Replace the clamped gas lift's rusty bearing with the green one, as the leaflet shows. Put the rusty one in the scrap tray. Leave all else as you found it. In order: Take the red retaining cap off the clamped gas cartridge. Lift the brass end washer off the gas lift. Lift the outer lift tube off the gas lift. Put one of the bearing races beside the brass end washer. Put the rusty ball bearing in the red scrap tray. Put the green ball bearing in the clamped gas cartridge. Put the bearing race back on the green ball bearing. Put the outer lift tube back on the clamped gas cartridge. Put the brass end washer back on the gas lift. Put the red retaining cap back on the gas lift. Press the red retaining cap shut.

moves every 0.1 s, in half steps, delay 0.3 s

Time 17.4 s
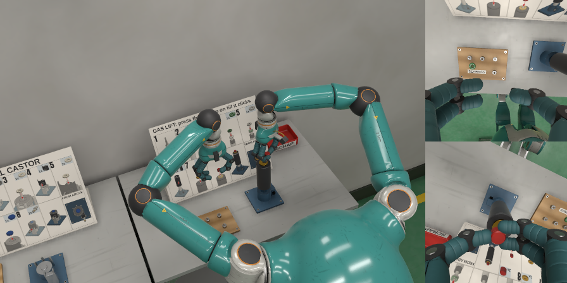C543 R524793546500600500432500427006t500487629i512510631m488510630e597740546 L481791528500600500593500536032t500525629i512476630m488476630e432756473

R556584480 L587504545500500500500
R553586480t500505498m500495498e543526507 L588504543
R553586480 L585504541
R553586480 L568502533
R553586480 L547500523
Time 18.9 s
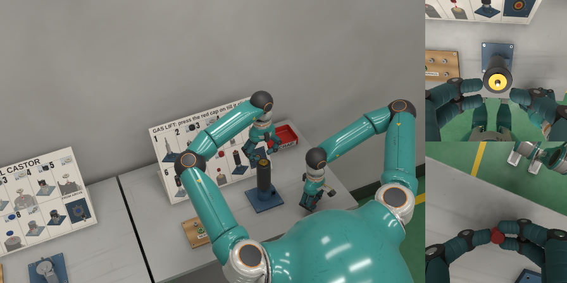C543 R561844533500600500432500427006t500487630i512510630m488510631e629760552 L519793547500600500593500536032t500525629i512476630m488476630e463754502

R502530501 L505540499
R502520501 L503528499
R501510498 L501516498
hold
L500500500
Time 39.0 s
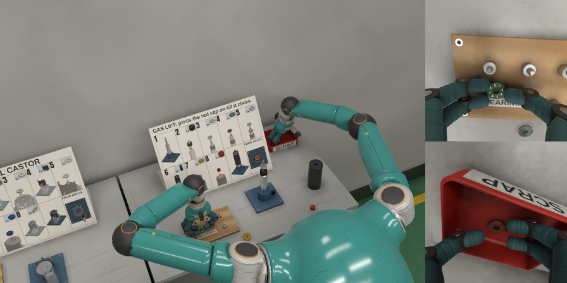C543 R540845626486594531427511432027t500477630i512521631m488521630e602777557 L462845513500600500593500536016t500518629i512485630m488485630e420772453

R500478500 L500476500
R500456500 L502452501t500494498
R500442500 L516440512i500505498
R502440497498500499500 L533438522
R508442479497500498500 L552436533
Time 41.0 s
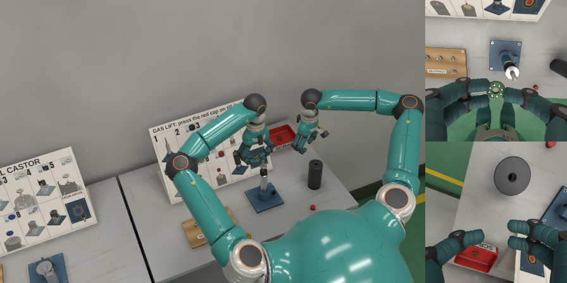C543 R560813573497600507431503428028t500477630i512522631m488522630e633752548 L516792544500600499593500536016t500517630i512484631m488485631e457751497

R510510476
R502504492498500499500
R500500500
hold
L500502500
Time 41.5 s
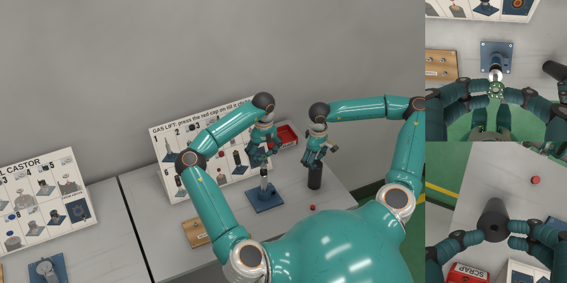C543 R566818560500600501431501427028t500477630i512522631m488522630e640753545 L520794547500600500593500536016t500517630i512484631m488485631e463752501

L500512500
L500524500
L500526500
L500522500
L501522498
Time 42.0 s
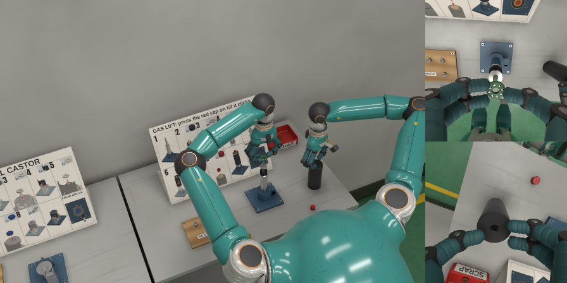C543 R566818560500600501431501427028t500477630i512522631m488522630e639753545 L520797547500600500593500536016t500517630i512484631m488485631e463753501

L501522498
L503522499
L503520499
L501512498
hold
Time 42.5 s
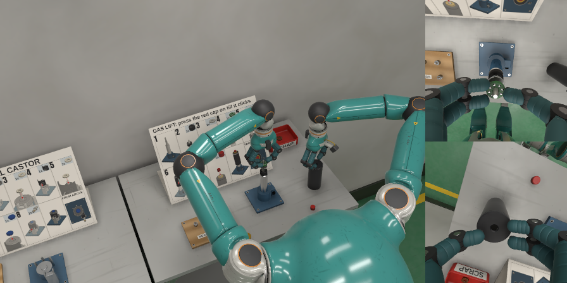C543 R566818560500600501431501427028t500477630i512522631m488522630e639753545 L520803547500600500593500536016t500517630i512484631m488484631e462756502

hold
Lt500497499i500503499m500503499
Lt500501500i500501500m500501500
Lt500502500i500498500m500498500
Lt500503500i500497500m500497500
Lt500504500i500495500m500495500
Lt500504500i500495500m500495500
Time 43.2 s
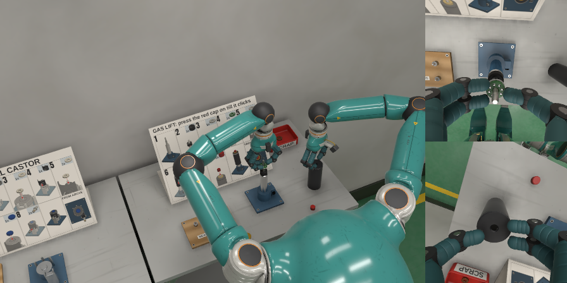C543 R566818560500600501431501427028t500477630i512522631m488522630e639753545 L520804547500600500593500536016t500517630i512484632m488485631e461757502

Li500497499
Lm500498499
hold
hold
L500490500
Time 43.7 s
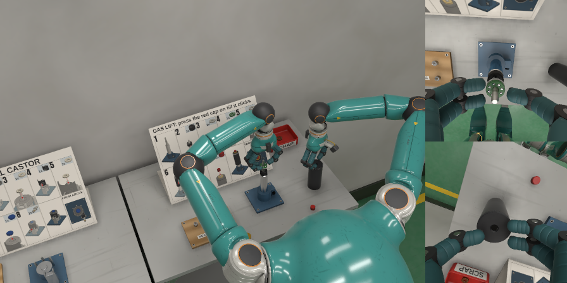C543 R566818560500600501431501427028t500477630i512522631m488522630e639753545 L520804547500600500593500536026t500522630i512479631m488479631e461757502

L500470500e506480497
L498456496e502470489
L490454489e495476488
L476474470e473488479
L458502445e442500464
L446532431e425514454
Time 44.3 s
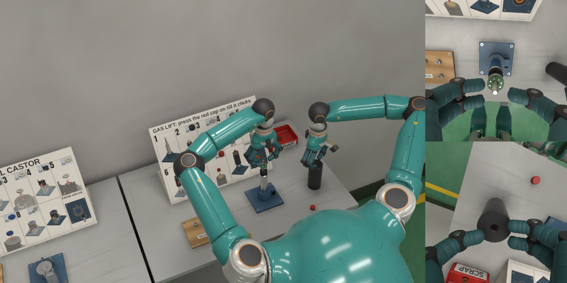C543 R566818560500600501431500427028t500477630i512522631m488522630e639753545 L520799547500600500593500536027t500523630i512479631m488478630e462753501

L447558429e427528455
L449570433e431532452
L453572435498500499500e436534451
L451574434e443532448
L450572436
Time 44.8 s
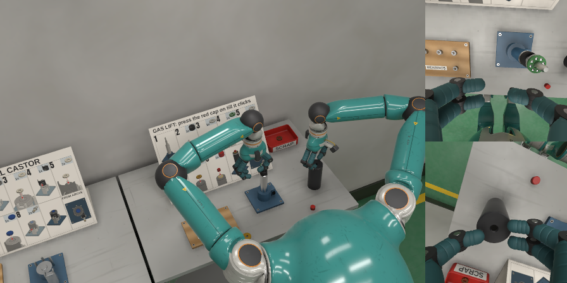C543 R566818560500600501431500427028t500477630i512522631m488522630e639752545 L508804531500600501593500536027t500523630i512479631m488478630e444756489

L450572436
L450572436
L451574434
L451572434
L457562442
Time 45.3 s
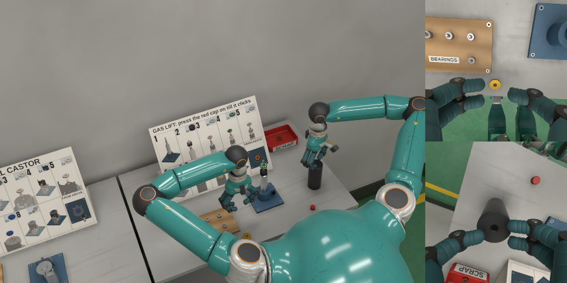C543 R566818560500600501431500427028t500477630i512522631m488522630e639753545 L496822515500600500593500536027t500523630i512479631m488478630e432763476

L466548455
L479530473
L490512489
L499502497
L502500501500502500500
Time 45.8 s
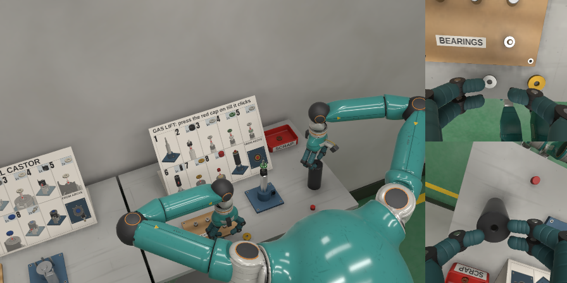C543 R566818560500600501431500427028t500477630i512522631m488522630e639753545 L483840498500600500593500536027t500523630i512479631m488478630e421771457

hold
L500500500
L500510500
L500528500e498506503
L500536500
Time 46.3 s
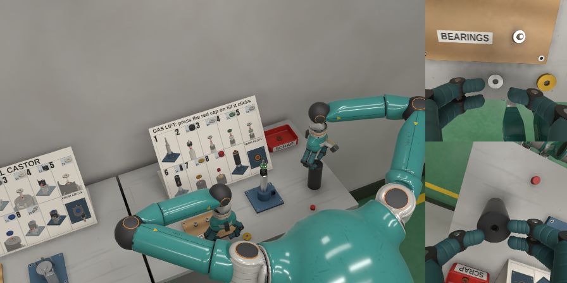C543 R566818560500600501431500427028t500477630i512522631m488522630e639753545 L483841498500600500594500535027t500523630i512479631m488478630e421771457

L500530500
L501520498
hold
hold
hold
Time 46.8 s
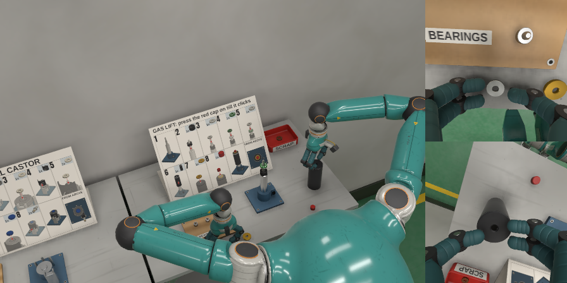C543 R566818560500600501431501427028t500477630i512522631m488522630e639753545 L483847498500600500593500536027t500523630i512479631m488478630e421773458

Rt500493500i500508499m500507500 Lt500494500i500505500m500505500
Rt500488504i500515506m500515507
Rt500487506 Li500505500m500505500
Rm500509505 Lt500497499i500505500m500505500
Rt500496502 Lt500501500i500502500m500505500
Rm500501500 Lt500502499i500500499m500502500
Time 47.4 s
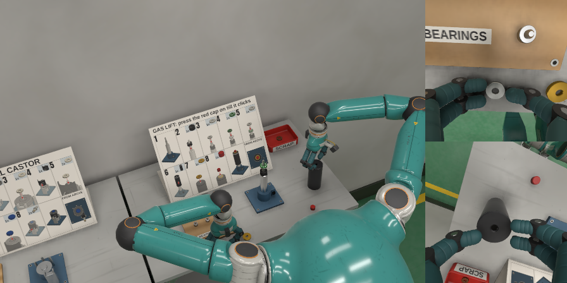C543 R566818560500600501431501427045t500469632i512531634m488531634e639753545 L483848498500600500593500536018t500518630i512483631m488482630e421774458

Lt500499498i500502498
Lt500496497i500504498m500503498
Lt500495498i500505499
Rt500499501
L499488502
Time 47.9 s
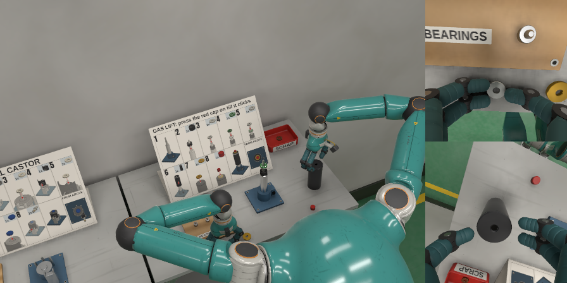C543 R566818560500600501431500427056t500463635i512536637m488536637e639753545 L483848498500600500593500536016t500519629i512484630m488486631e421774458

L501466503t500495498i500505498
L509448512
L522440529i500505497
R500500500498500499500 L532434544
L539430556e532472560
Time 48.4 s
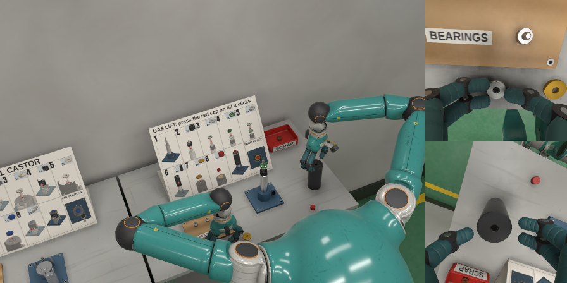C543 R566818560500600501431501427057t500462636i512536637m488536637e639753545 L483844498500600500593500536016t500518630i512484631m488486630e422771458

L544426559500498500500t500494497e535466563
L546426560
L546426560
L545426561
L543426560
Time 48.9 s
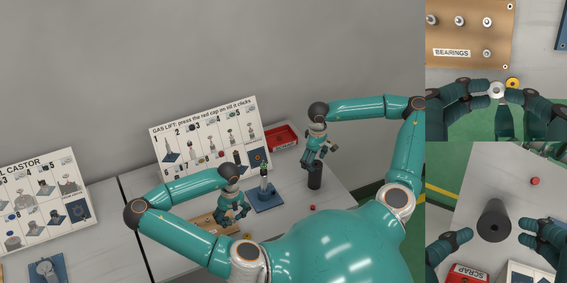C543 R566818560501600500431500427057t500462636i512536637m488536637e639752546 L493825511500600500593500536016t500518630i512484631m488486630e430763474

L544426559
L544426559
L545424561e564462545
L548436563e568464542
L553458571e575476546
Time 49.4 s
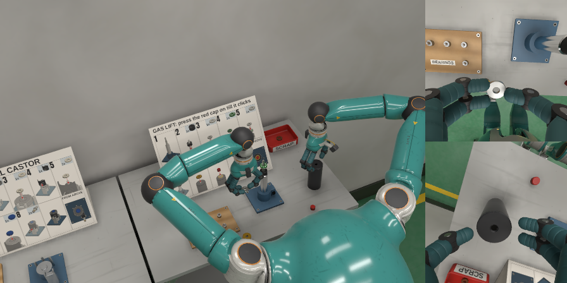C543 R566818560501600500431500427057t500462636i512536637m488536637e639752546 L505804527500600500593500536016t500518630i512484631m488486630e444755489

L549484566
L539508551
L523516532
R500500500
L501502503
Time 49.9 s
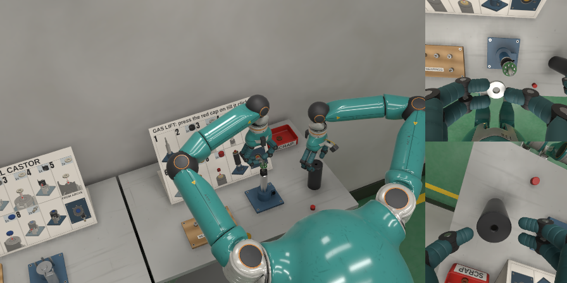C543 R566818560501600500431500427057t500462636i512536637m488536637e639753546 L518793544500600499593500536016t500518630i512484631m488486630e462751500

hold
hold
R502522501 L499514497
R503546502 L500526496
R503558502 L499530497
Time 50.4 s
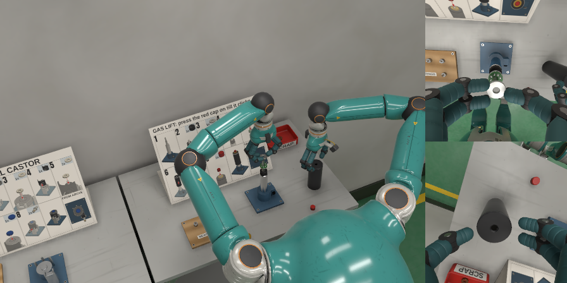C543 R566818560501600500432500427057t500462636i512536637m488536637e639753545 L520794547500600500593500536016t500518630i512484631m488486630e463751501

R501556503 L500526500i500506497m500502500
R500546500 L501524498
R500532500 L501522498
R500516500
L500504500
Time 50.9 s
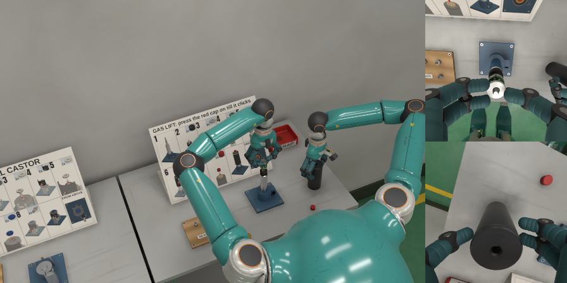C543 R567831560501600500431500427057t500462636i512536637m488536637e639758548 L520801547500600500593500536016t500518630i512484631m488486631e462755501

hold
hold
Rt500505494i500496493m500495493 Lt500497498i500503498m500501499
Rt500505493 Lt500499500i500501500m500501500
Rt500504494i500496495m500496495 Lt500502500i500498500m500498500
Ri500495499m500496499 Lt500503500i500497500m500497500
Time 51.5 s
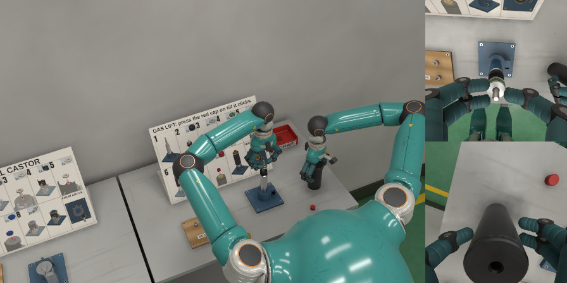C543 R567833560501600500431500427057t500462636i512536637m488536637e639759548 L520803547500600500593500536016t500518630i512484631m488486631e461756501

Ri500495500m500495500 Lt500505500i500495500m500495500
Rt500502500i500495500m500495500 Lt500506500i500493500m500491500
Rt500500503i500499500m500499500 Lm500493500
Rt500505501i500496498m500497498
Rt500511499i500492497m500492497
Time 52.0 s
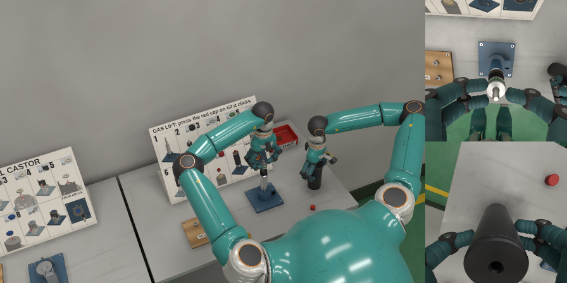C543 R567833560501600500431500427045t500467629i512529631m488529631e639759548 L520803547500600500593500536023t500522630i512481631m488482631e461756501

Rt500515495i500488495m500489495
Rm500489496
Rt500514493i500487495m500488495
R498486499m500488496 L500490500
R498464499 L500470500
R488442497 L498460492
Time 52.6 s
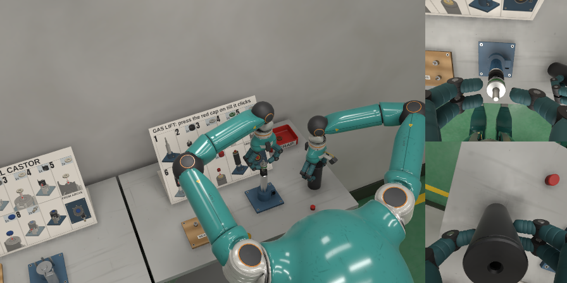C543 R567833560501600500431500427042t500469631i512528630m488528630e638759548 L520803547500600500593500536032t500525630i512476631m488476631e461756501

R468428491e478466498 L493468480
R448422486 L482492459
R437416484 L468520437
R435414485 L465550426
R433412484 L468568428
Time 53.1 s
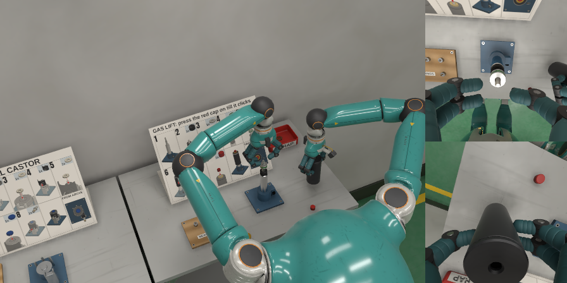C543 R564823559500600500431500427042t500469630i512528630m488528630e637755547 L520797545500600500593500536032t500525630i512476631m488476631e461752500

R434414482 L471578434
R436414483 L473582440e456528469
R436412483 L475582441
R436412483e432456481 L475582441
R430422482 L473584440
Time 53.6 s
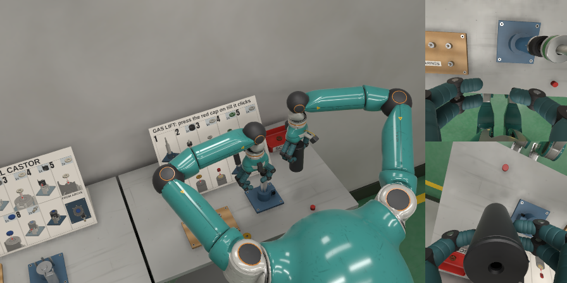C543 R545798554501600500431500427041t500469630i512528630m488528630e617743548 L510812526500600500593500536032t500525630i512476631m488476631e443759489

R422434479502500501500i500488496 L473584440
R425462481 L477572449
R440496483 L484556460
R464514490 L491534476
R486510496 L496514491
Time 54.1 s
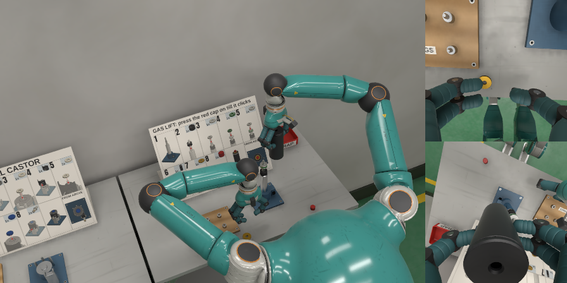C543 R525778549500600500432500427041t500469630i512528631m488528630e597734543 L503835510500600500593500536032t500525630i512476631m488476631e434770481

hold
hold
hold
R499516502 L500518500
R498536503 L501534498
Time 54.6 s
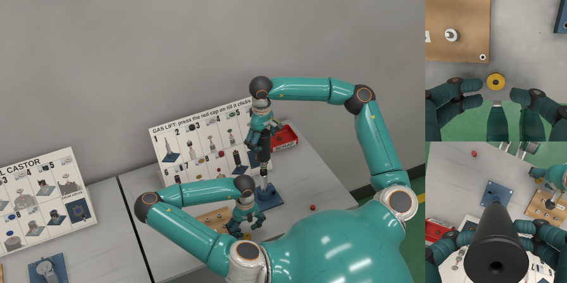C543 R519779547500600500432500427041t500469630i512528631m488528631e592735542 L501841506500600500593500536032t500525630i512476631m488476631e432773480

R501554503 L501536498
R500564500 L500526500
R501572498 L500512500e502500501
R501574498
R500570500 L500500500
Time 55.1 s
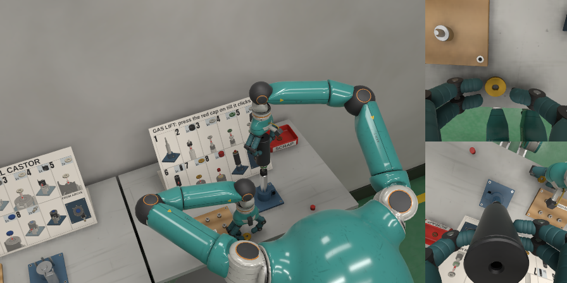C543 R518787548500600500431500427041t500469630i512528631m488528631e593738544 L501847506500600500593500536032t500525630i512476631m488476631e432776480

R500566500
R502548501
R502530501
R500520500
R500520500
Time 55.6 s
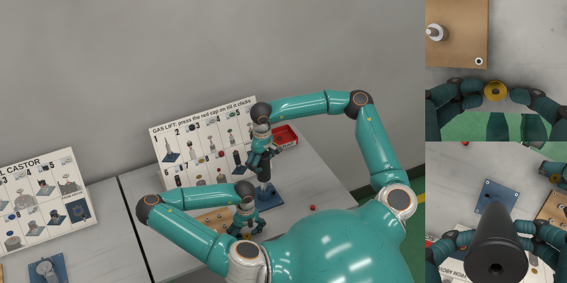C543 R518808547500600500431500427042t500469630i512528631m488528631e593747549 L501848506500600500593500536032t500525630i512476631m488476631e432776480

R499520502t500514493m500489497
R499518502
R499510502
hold
R499500502
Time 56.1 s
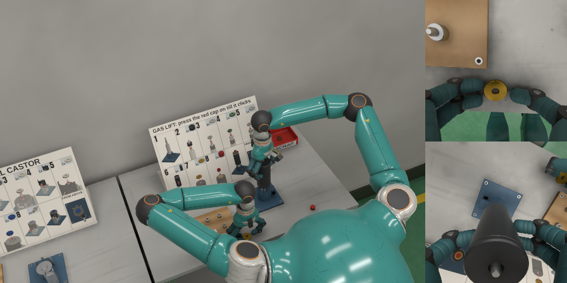C543 R519814547500600500431500427041t500469630i512528631m488528631e593749550 L501848506500600500593500536032t500525630i512476631m488476631e432776480

hold
R499502502t500511495i500491498m500491498 Lt500493500i500505500m500505500
Rt500504498i500497499m500497499
Rt500499500i500501500m500501500 Lt500494500i500506500m500506500
Rt500498500i500502500m500502500 Li500506500m500506500
Rt500497501i500503500m500503500 Lt500503499i500501499m500501499
Rt500496502i500504502m500504501 Lt500500498i500502498m500502498
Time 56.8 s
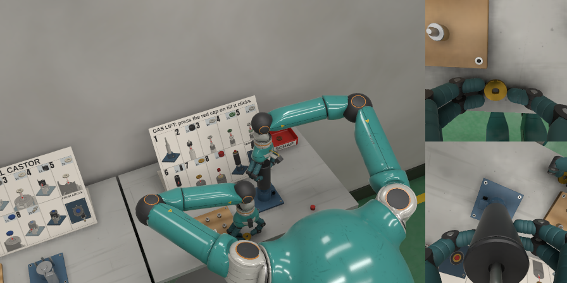C543 R519815547500600500432500427043t500469630i512528631m488528631e593750550 L501848505500600500593500536023t500520630i512480631m488480631e432776480

Rt500494506i500507506m500507506 Lt500497498i500502498m500503498
Rt500496505i500506506 Lt500494498i500505498m500505498
Ri500503504
hold
R500496500t500501500
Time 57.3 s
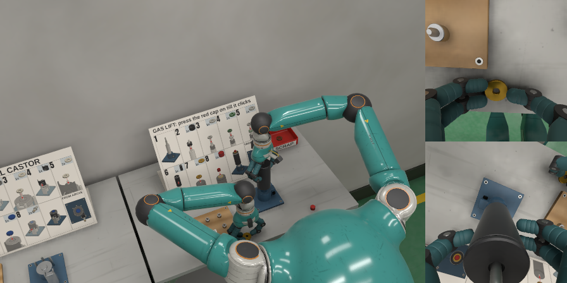C543 R518815548500600500431500427056t500462634i512536635m488535634e593750550 L501848506500600500593500536022t500521629i512482630m488482631e432776480

R500472500
R500446500 L500498500
R500428500 L500486500
R504422498 L500474500
R526434492 L500462500
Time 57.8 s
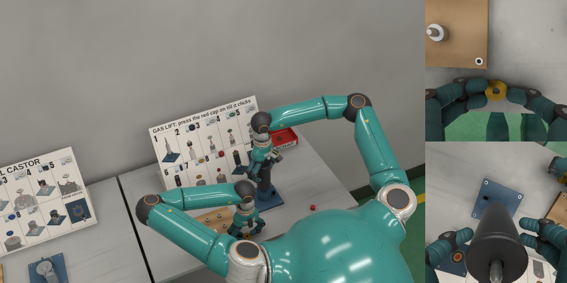C543 R519811548500600500431500427058t500462636i512537637m488537637e593747549 L501848506500600500593500536022t500521630i512482631m488482631e432776480

R551458484 L501456503
R572498477e571486498 L503454506
R579534472 L506456513
R573562475 L510456522
R562578478 L512454530e518468517
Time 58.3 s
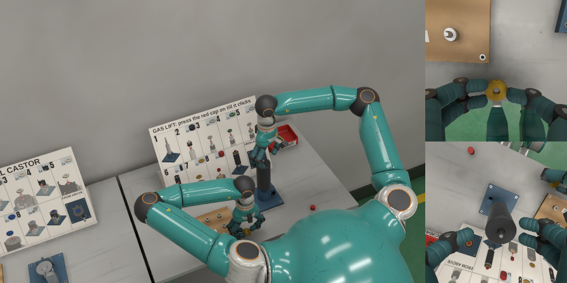C543 R524796546500600500431500427057t500462636i512537637m488537637e599741547 L501841506500600500593500536022t500521630i512482630m488482631e432772479

R556588480 L515452537
R555588481 L517448538
R555586481 L517448538
R556586480 L517448538
R554586479e536534505 L517450538
